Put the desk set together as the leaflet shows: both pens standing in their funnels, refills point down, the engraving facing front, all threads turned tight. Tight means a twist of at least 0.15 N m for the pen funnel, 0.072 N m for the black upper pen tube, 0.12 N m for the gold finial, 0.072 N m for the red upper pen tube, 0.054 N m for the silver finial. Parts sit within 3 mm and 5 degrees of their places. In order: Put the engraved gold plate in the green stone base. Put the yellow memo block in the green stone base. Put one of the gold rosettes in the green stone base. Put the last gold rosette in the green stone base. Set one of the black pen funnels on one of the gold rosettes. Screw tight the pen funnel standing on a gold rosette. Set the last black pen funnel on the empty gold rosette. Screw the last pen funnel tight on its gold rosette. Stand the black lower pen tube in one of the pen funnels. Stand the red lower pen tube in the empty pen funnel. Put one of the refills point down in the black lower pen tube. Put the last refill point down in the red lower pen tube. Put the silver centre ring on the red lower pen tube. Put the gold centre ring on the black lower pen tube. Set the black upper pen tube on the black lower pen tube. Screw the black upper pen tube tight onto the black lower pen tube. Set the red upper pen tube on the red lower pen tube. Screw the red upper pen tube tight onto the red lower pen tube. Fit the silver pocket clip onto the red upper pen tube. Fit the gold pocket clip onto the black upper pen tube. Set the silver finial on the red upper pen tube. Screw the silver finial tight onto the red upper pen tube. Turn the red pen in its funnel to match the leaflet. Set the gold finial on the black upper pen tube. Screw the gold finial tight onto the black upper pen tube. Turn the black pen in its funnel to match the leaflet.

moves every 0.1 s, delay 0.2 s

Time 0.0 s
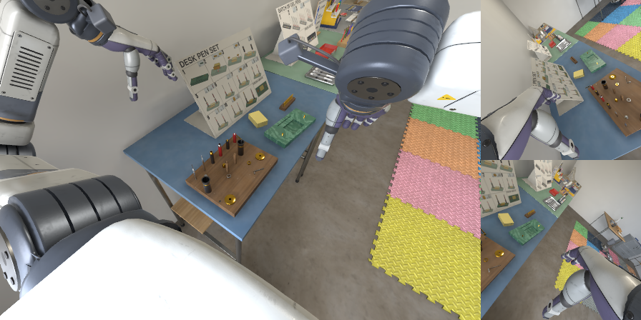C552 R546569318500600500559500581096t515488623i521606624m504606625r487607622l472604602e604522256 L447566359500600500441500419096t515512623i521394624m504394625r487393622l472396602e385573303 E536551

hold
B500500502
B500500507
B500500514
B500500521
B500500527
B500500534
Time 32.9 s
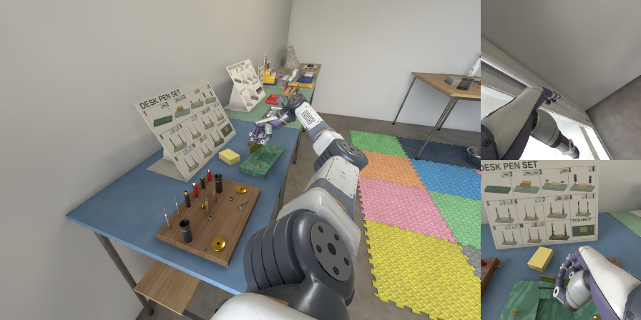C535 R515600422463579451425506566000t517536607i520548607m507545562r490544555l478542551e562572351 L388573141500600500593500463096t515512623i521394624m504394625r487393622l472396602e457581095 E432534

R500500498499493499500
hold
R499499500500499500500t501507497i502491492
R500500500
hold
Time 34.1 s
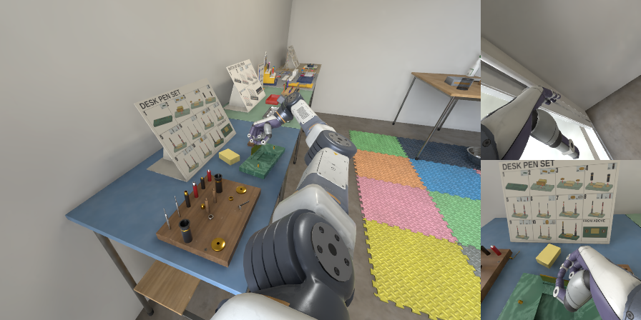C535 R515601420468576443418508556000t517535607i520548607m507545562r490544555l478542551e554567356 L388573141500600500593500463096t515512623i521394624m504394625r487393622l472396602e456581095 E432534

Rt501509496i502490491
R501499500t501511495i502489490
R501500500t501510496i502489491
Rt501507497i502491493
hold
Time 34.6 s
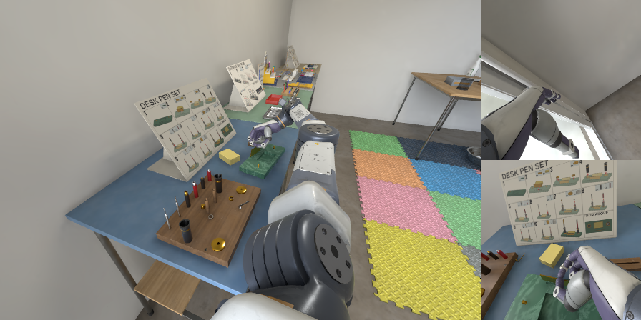C535 R515602420464568436417509556000t517536607i520548606m507545562r490544555l478542551e549565358 L388573141500600500593500463096t515512623i521394624m504394625r487393622l472396602e457581095 E432534

Rt501509495i500498499
R500501500t501511494i501496497
Rt501513493i501495496
R499501500t502513493i502492495
R499501500t502513492i502490493
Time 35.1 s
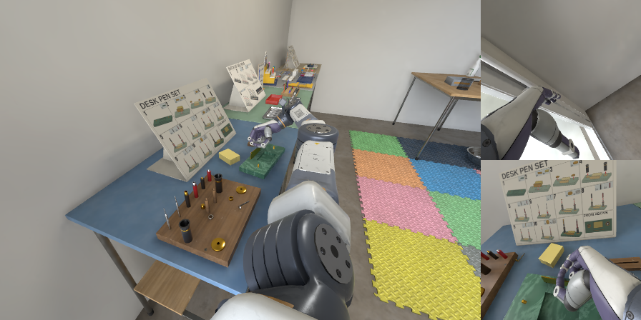C535 R515603420465568436417509556000t517538606i520548606m507545562r490544555l478542551e549564359 L388573141500600500593500463096t515512623i521394624m504394625r487393622l472396602e457581095 E432534

R499502500t502514492i502489492
Rt502513492i502490492m500500499l500500499
R499501501t501507495i501494496m500501498r499501498l500501498
R499501501t501502498i501499499m500501497
R499501501t500499499i500501500m500500501r499500500l501500500
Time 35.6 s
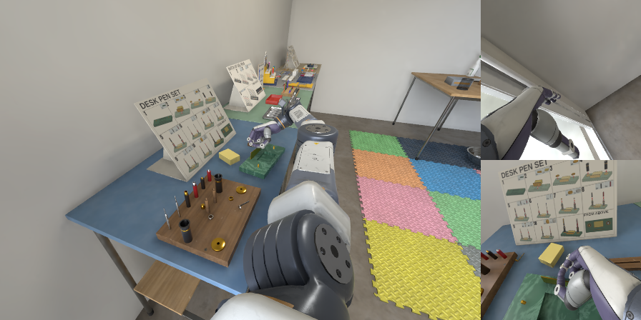C535 R515603420464568436417509556000t517540606i520549607m507545562r490544555l478542551e549564359 L388573141500600500593500463096t515512623i521394624m504394625r487393622l472396602e457581095 E432534

R499502500i500502500m500499504r500499503l501499503
R499503499502499499500m500498506r500498504l501498504
R501502499504500498500m500499505r500498504l501498504
R502503500506500497500t501505497i501495497r500499503
R502503501507500496500t502511494i502490493m500500501r500500501
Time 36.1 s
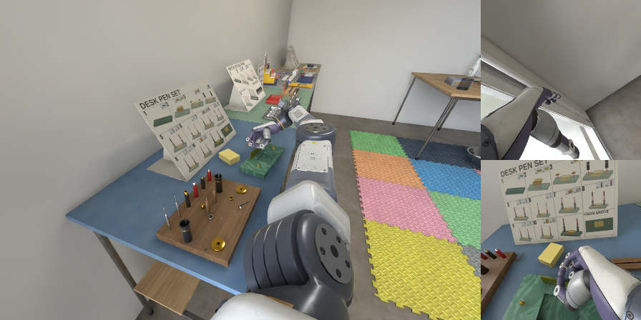C535 R514604420466570437417509555000t517539605i520551606m507544565r490542557l478541552e551566358 L388573141500600500593500463096t515512623i521394624m504394625r487393622l472396602e457581095 E432534

R501504500506500496500t501513493i501488492m500500499r500501499l500501499
R500505499506501496500t501510495i501491494m500500497r500501497l500501498
R501506499t500505498i501495497
R500501501497500501500t500500501i501499500m500500497r500501498l500501498
R500501502496499502500t499498501i500501501m500501498r500501498l500501498
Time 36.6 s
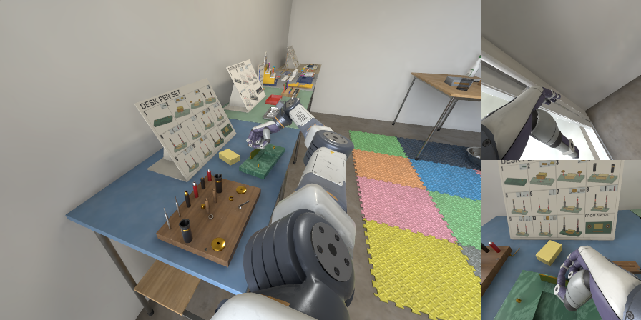C535 R515605420470579446418507557000t518540603i520550606m507544565r490543557l478541552e558569354 L388573141500600500593500463096t515512623i521394624m504394625r487393622l472396602e457581095 E432534

R499501501m500500501r500500501l501500500
Rt499498501m500500503r500499502l501499502
Rm500499504r500498503l501499503
Rt500500501r500499503l501499503
Rt501505498i502495497m500500502
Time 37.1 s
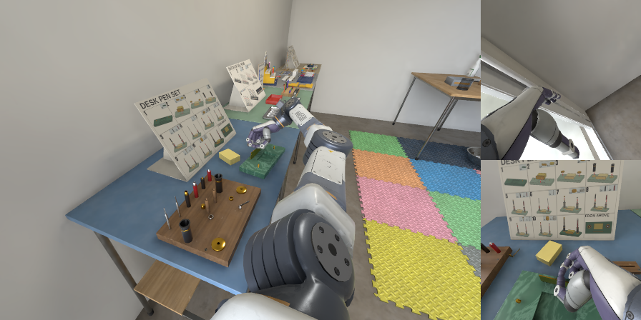C535 R515604420469577444417508556000t517538604i520551607m507544565r490543558l478541552e556568355 L388573141500600500593500463096t515512623i521394624m504394625r487393622l472396602e456581095 E432534

R500499500t501511495i502490493
R500495500t501513493i502488491m500501498r500501498l500501498
R500491499501500500500t501508496i500493496m500500497
R499490499503501498500t501502499i501497498m500500497r500501497
R500492499503501498500t501497501i501502501m500500497r500501498l500501498
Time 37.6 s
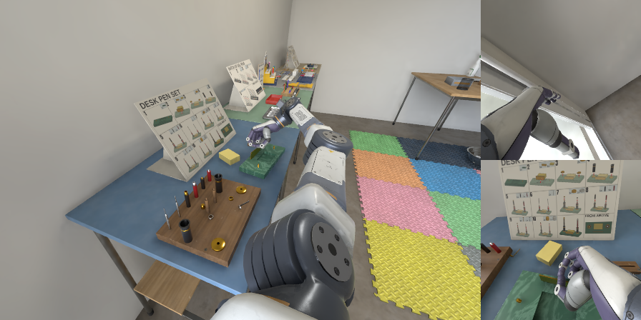C535 R515603420469577444417508556000t517540604i520550606m507545566r490542559l478541553e556568355 L388572141500600500593500463096t515512623i521394624m504394625r487393622l472396602e456581095 E432534

Rm500501499l500500499
Rm500500501r500499501l501500501
Rt500502499i500498499m500499504r500498503l501499502
Rt501509496i501492495l501499502
Rt502514492i502487491m500500501r499500500
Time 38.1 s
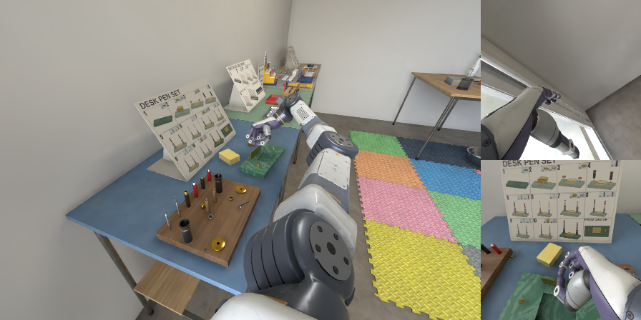C535 R515601420470579446418508557000t517537605i521552607m507545564r490542557l478541552e558569354 L388573141500600500593500463096t515512623i521394624m504394625r487393622l472396602e457581095 E432534

Rt502511494i502490493m500500497r500501497l500501498
Rt501506497i501495496l500501498
Rt501500500i501500500m500500497
Rt500498501i500502501m500501498r500501498l500501499
Rm500501501r500500501l500500501
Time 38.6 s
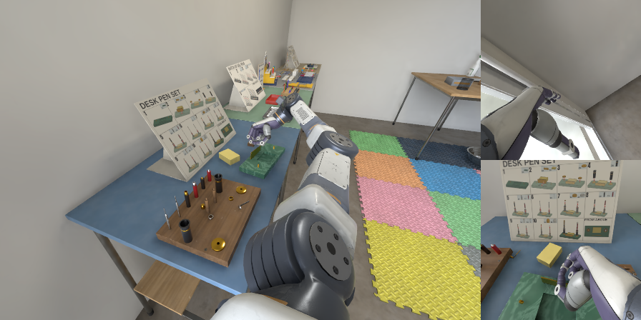C535 R515601420470579446418508557000t517540604i520550606m507544564r490542557l478542552e558569354 L388573141500600500593500463096t515512623i521394624m504394625r487393622l472396602e457581095 E432534

R500501500498500502500m500500503r500500502l500499502
R500504501495500504500t501502499i501498499m500499504r500499504l501498503
R501506501493500506500t502508496i502492495r500499502
R501505501493500506500t502514492i503487491m499500500r499500500l501500500
R502502500495501504500t502511494i503490493m500500497r500501497l500501498
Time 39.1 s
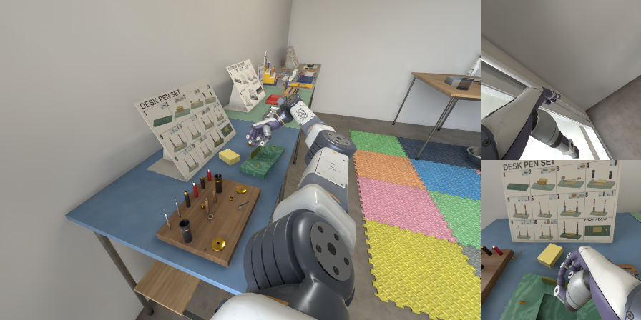C535 R515602420467575442418507556000t517539604i520551607m507544566r490542559l478540554e555567356 L388573141500600500593500463096t515512623i521394624m504394625r487393622l472396602e456581095 E432534

R501500500t501506497i502494496
Rt500501499i501498499m500500497l500501498
Rt500499500i501500500m500501498r500501498l500501498
Rm500501501r499500500l501500500
Rt500500501m500500503r500499502l501499502
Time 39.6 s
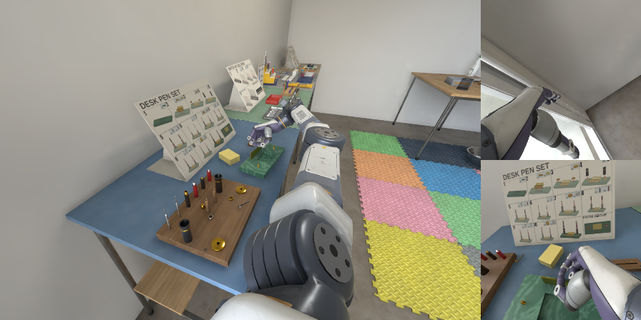C535 R515602420463570439418506557000t517539604i520551606m506544563r490543557l478542551e552566357 L388573141500600500593500463096t515512623i521394624m504394625r487393622l472396602e456581095 E432534

R500501500t500503500i500498499m500499504r500499504l501499503
R500502500t501509496i501492495
R499502501t502514492i502488491m500500501r499500500
Rt502509495i502492495m500500497r500501497l500500498
Rt501504498i501497498
